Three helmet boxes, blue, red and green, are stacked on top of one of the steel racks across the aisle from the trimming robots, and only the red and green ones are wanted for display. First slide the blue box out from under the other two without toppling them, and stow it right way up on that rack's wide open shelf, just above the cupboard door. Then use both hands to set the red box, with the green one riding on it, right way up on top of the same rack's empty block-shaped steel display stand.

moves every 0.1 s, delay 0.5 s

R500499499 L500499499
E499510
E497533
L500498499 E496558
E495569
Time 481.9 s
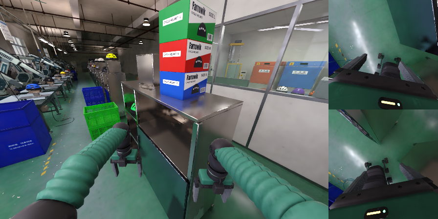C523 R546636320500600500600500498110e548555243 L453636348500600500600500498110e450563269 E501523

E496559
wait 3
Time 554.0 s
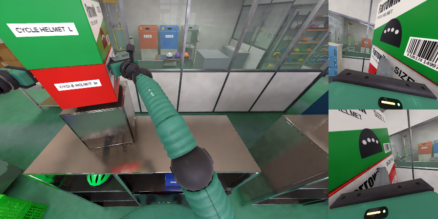C542 R434545392434500575575499566000e515567274 L373545376525500597597501475000e388581247 E500541

hold
hold
R495503486500499502500 L520502501499507500500
R499510482499501502500 L523508502498509500500
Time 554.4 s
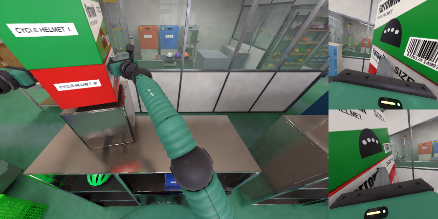C542 R434545392434500575575499566000e516567274 L373546376525500597597501475000e389581247 E500541

R498511482499501501500 L522510501499508500500
R494510486 L520507499
R492509489 L518507499
R491509490 L518507500
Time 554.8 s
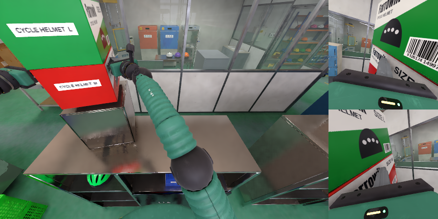C542 R434546392434500575575500566000e517566272 L373546376526500597597501474000e388582248 E500541

R491505491 L518503501
R491501490
hold
hold
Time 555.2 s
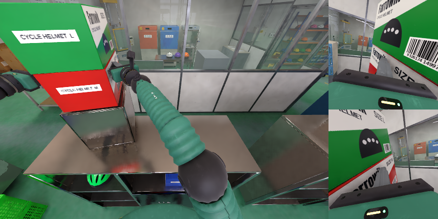C542 R436551389438500579579500562000e521562269 L375551377530502595595500470000e386584248 E500541

R497499491 L509497499
R505499492 L501497496
R517499491 L492497491
R527498490500499501514 L484497484500502500514
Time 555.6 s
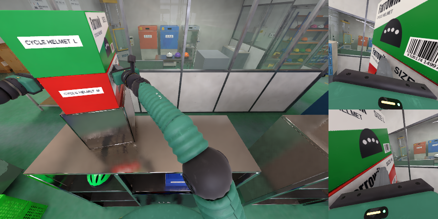C542 R436553390438500579579500562000e521562269 L375553377530501595595500470000e385585247 E500541

R530498483 L483498474
R526499475500499500531 L487497467500500500527
R522499472 L491497466
R520499474500500500524 L494498469501500500524
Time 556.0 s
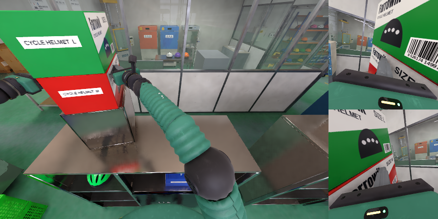C542 R437554388436500577577501564000e524560268 L374553377533502594594500467000e385586249 E500541

R519500477 L495499472
R517500478499500500525 L495499474500501501524
R517499478 L495499474
R517499477500500499525 L496498473500501500525
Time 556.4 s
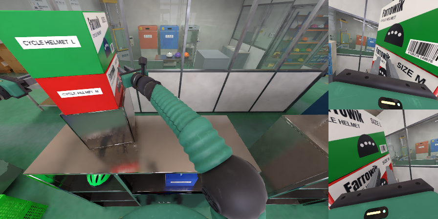C542 R448553382436500577577501564033e531553258 L366553367533502594594500467033e383587242 E500541

R518499476 L496498472
R518499476500500500524 L495497471500500500525
R517498476 L495497471
R516499478 L495498474
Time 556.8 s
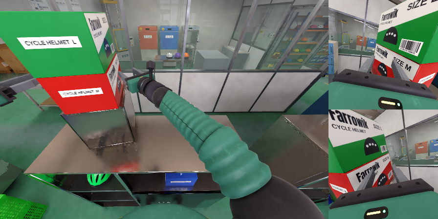C542 R456553373436500577577502564072e538550250 L363553356534501594594501466071e382588234 E500541

R511499487 L498499484
R504499495
L502499500
hold
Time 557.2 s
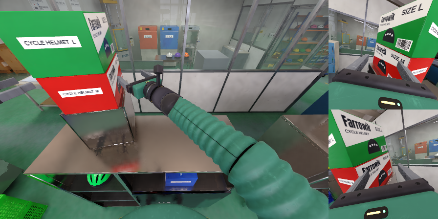C542 R463554364436500577577501564110e546548242 L360553344534501594594501466110e382589226 E500541

R501499500
hold
R504498498 L503497497
R506497498 L505497497
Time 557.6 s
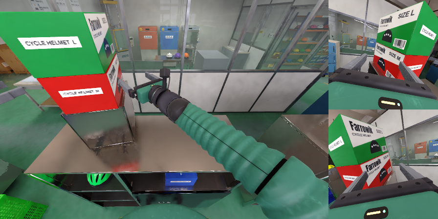C542 R466554359436500577577501564110e549547240 L359553339534501594594501466110e382589224 E500541

R506497498
L504498498
hold
hold
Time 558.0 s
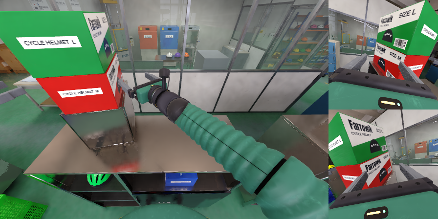C542 R466554359436500577577501564110e549547239 L359553339534501594594501466110e383589223 E500541

hold
R518498502 L489498486
R535498505 L477498474
R543498506 L473498468
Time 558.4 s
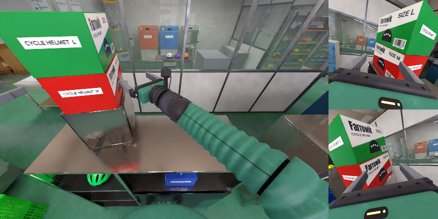C542 R467554359436500577577501564110e549547239 L360553339534501594594501466110e383589223 E500541

R540499505 L476498470
R526499503 L485498480
hold
hold
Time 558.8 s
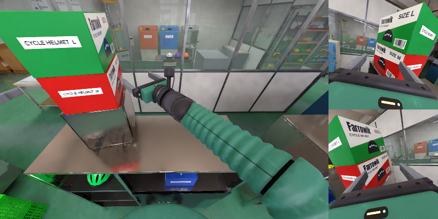C542 R474554361436500577577501564110e552547237 L355553334534501594594500466110e382590223 E500541

hold
hold
hold
hold
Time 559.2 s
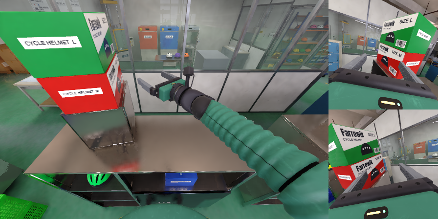C542 R484554363436500577577501564110e553548237 L347553326534501594594501466110e381590225 E500541

hold
hold
hold
hold
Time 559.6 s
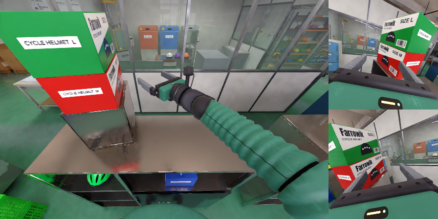C542 R484554363436500577577501564110e554548236 L347553326534501594594501466110e382590225 E500541

hold
hold
hold
hold
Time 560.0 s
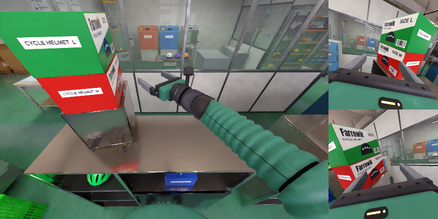C542 R484554363436500577577501564110e553548237 L347553326534501594594501466110e382590225 E500541

hold
hold
hold
hold
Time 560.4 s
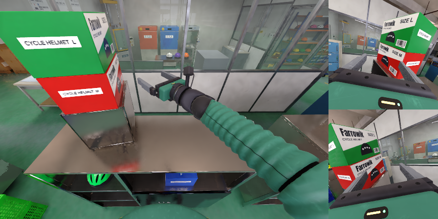C542 R484554363436500577577501564110e553548237 L347553326534501594594501466110e382590225 E500541

done
